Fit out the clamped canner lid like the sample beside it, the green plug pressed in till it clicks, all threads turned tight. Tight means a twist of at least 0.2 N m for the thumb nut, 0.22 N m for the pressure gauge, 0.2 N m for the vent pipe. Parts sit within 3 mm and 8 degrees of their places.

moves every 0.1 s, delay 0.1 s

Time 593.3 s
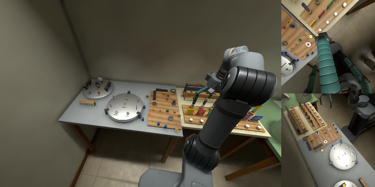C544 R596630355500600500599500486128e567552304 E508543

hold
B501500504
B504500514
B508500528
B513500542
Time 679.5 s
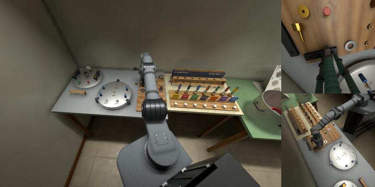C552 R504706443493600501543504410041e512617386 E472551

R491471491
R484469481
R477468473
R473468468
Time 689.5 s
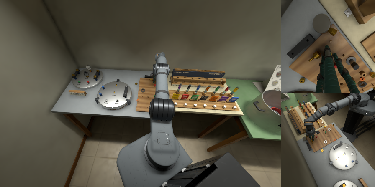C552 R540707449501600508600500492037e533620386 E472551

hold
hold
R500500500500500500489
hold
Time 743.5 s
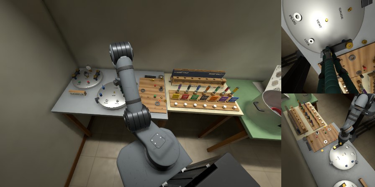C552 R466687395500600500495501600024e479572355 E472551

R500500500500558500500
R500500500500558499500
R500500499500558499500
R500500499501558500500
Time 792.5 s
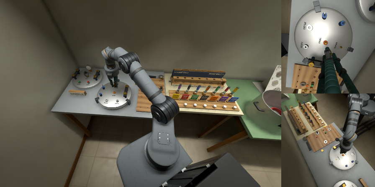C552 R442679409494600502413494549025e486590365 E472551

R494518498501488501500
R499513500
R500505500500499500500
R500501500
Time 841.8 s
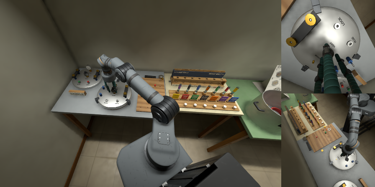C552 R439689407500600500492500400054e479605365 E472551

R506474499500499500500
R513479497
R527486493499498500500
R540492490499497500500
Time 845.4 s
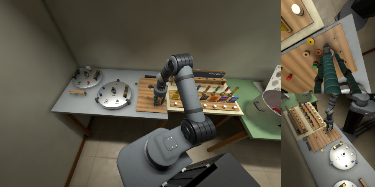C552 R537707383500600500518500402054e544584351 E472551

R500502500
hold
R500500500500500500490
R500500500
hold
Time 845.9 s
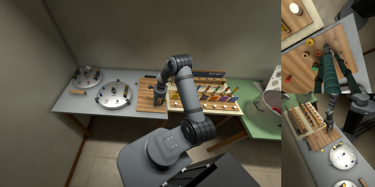C552 R537708383500600500518500402054e544584352 E472551

hold
R500500500500500500489
hold
R500500500
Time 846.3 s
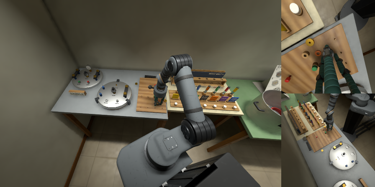C552 R537708383500600500518500402042e544584352 E472551

hold
hold
hold
hold
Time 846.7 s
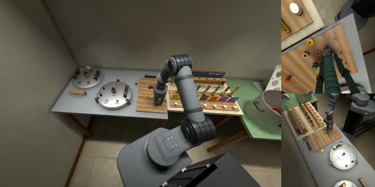C552 R537708383500600500518500402041e544584352 E472551

hold
R499489500
R497479501
R486475503500501500500
R474477506500502500500
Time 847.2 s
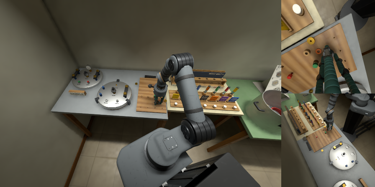C552 R536702383500600501518501402040e543579349 E472551

R461477510499503500500
R454477512499504500500
R452478512500504500500
R451480512500503500500
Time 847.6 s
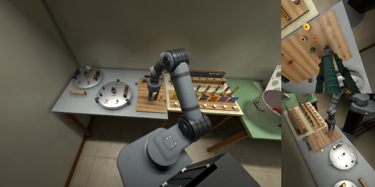C552 R519692387500600500513500401040e533575350 E472551

R450481512500503500500
R450481513500504500500e473502503
R450482512501504500500
R451483511501503500500
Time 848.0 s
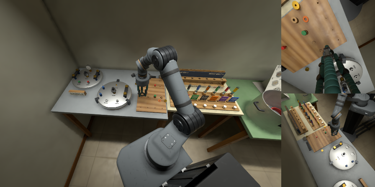C552 R498684392501600500508500400040e521576352 E472551

R450483512500503500500
R449484513500504500500
R449485514501504501500
R449485513501504501500
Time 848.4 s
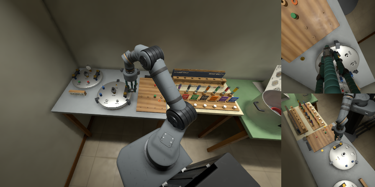C552 R479677397501600499503499400040e510577355 E472551

R450485512501503500500
R449487512501503500500
R451490512500503500500
R454492512500503500500
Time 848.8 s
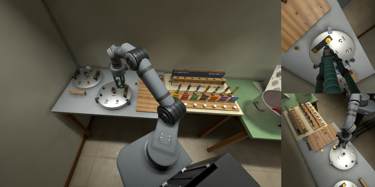C552 R455671403501600500497500400040e490583361 E472551

R461497510501503500500
R468502508501503501500
R482509505
R494512502
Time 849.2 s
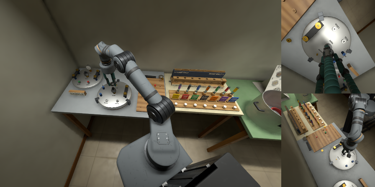C552 R439670407500600499493499400040e478590364 E472551

R501510501501500500500
R501504500
hold
hold
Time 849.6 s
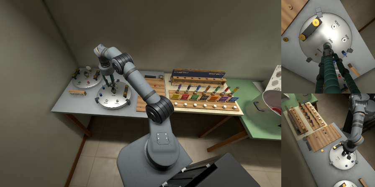C552 R439674407500600500493500400040e477591364 E472551

hold
R501500500
hold
hold
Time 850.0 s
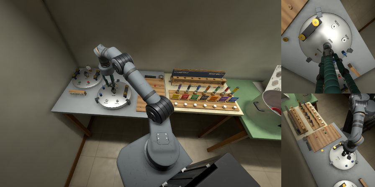C552 R439674407501600500493500400040e478591364 E472551

R501507500500500501500
R502513500
R501515500500500501500
R501511501
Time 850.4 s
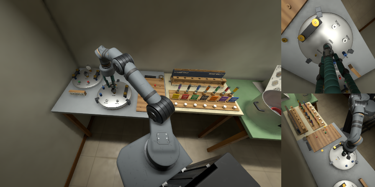C552 R439677407500600500493500400040e478593364 E472551

R500507500
hold
hold
hold
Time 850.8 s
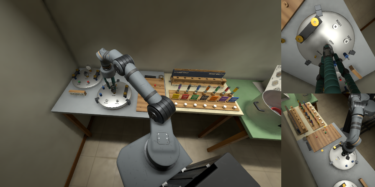C552 R439680407499600500493500400040e479593365 E472551

R500501500
R500504500
R500507500
R500507500
hold
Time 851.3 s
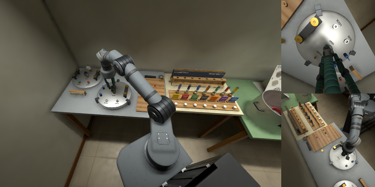C552 R439682407499600500493500400040e478595365 E472551

R501501500
R501500500
hold
hold
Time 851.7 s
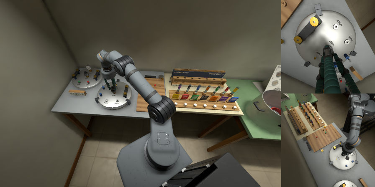C552 R439683407499600500493500400040e479595365 E472551

R500507500e501509501
R500513500e501512501
R500514500e500509501
R500509500e500505501
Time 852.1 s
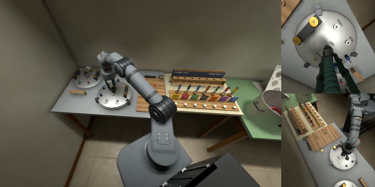C552 R439686407500600500493500400040e479598365 E472551

R500504500e500500500
hold
hold
R500500500500500500513
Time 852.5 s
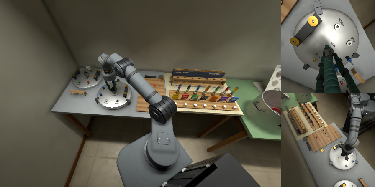C552 R439688407499600500493500400040e478598366 E472551

hold
hold
hold
hold
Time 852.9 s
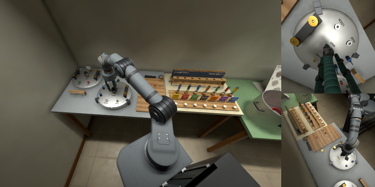C552 R439688407499600500493500400054e479598365 E472551

hold
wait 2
R500489500
R502478500500501500500
R512476498499504500500
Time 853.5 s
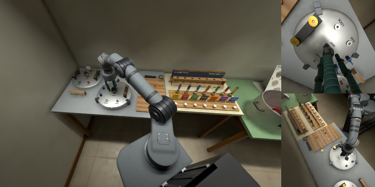C552 R439685407499600501493500400054e479596365 E472551

R524481496497507499497
R539488495496509499500
R548495493496510499497
R553500492496510499500
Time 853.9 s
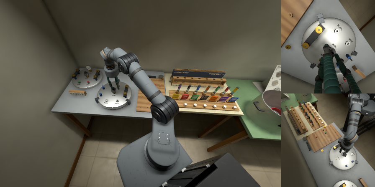C552 R452678405500600497482497402050e491588364 E472551

R553502491496510499500
R552504491496511498500e536494498
R552506491496511498497e535495498
R553508491496511498500e533494499
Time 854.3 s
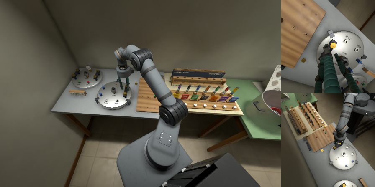C552 R474679402501600492466493406048e507584362 E472551

R552508492496511498500e532494499
R552509492496511497500e531497499
R553510492496511497496
R552511491496511497500
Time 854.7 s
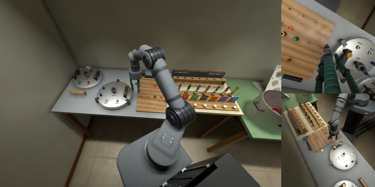C552 R497683398502599487451489413045e521582362 E472551

R551512492496510497500
R551513492496510497500
R551514492497511497500
R550514492497510497500
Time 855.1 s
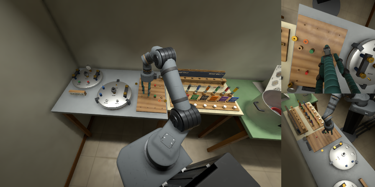C552 R519688395503598481438487423042e533583363 E472551

R549515491497509497500
R542517492497509497500
R535517493498508497500
R522516495499505497500e512514502
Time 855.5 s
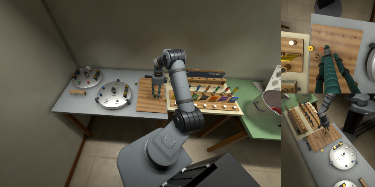C552 R538695391504597476427486433042e543586364 E472551

R511514496499503498500e506513502
R503510498
R501505499500501500500
hold
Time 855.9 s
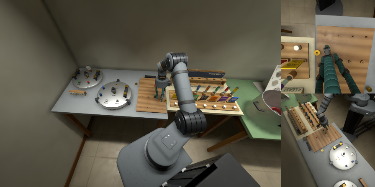C552 R543701390505597474424487436042e545590365 E472551

R500500500
hold
hold
hold
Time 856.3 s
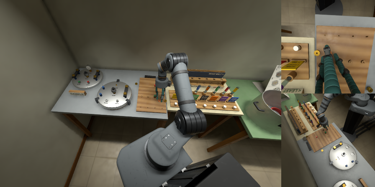C552 R543701390504597474424487437042e545590365 E472551

R500508498500500499500
R500516497
R499517497
R500512499
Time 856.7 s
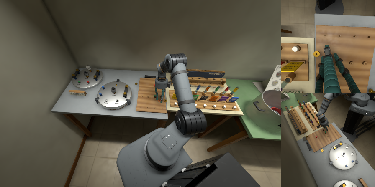C552 R543705389505596474424487437042e545593366 E472551

R500506499
hold
hold
R501502499500499500490
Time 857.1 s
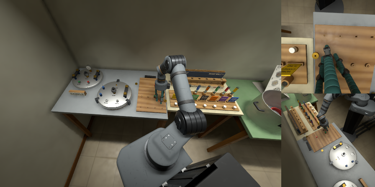C552 R543707389505597475424487437042e545594367 E472551

hold
hold
R501501499499500499494
R501501500
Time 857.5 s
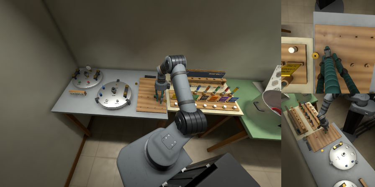C552 R543707389505597475424487436032e545594366 E472551

R500501500500500500490
R500501500500500500500
hold
hold
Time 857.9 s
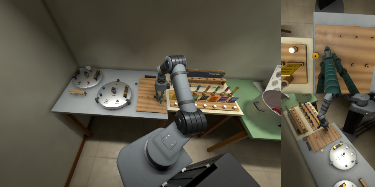C552 R543707389505597475424487436029e545594366 E472551

hold
hold
hold
hold
R500490500500498500500
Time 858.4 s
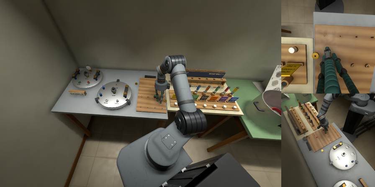C552 R543707389505597475424487436028e545594366 E472551

R497480502501495501500
R485476507502487502500
R473479511502480503500
R460481516503474504500
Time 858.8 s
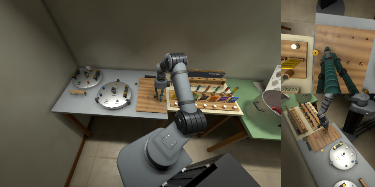C552 R540701390505597477430487429028e543589364 E472551

R454481520504471505500
R451482521504469504500
R451483521504468503500
R450485522503468503500
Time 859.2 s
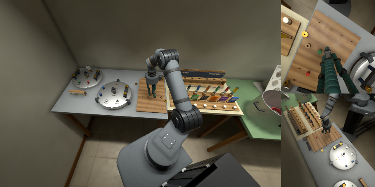C552 R519691399508599486472489405028e527584364 E472551

R450486522503468502500
R451488522504468501500
R450488522504467501500e467506502
R449488522504467500500
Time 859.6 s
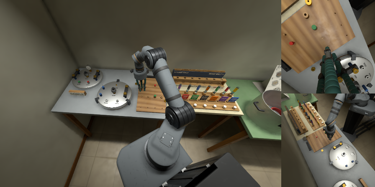C552 R500686407510599494514492401028e516584365 E472551

R449490522503467499500
R449491522503467498500
R449492522503467497500
R449492522504467497500
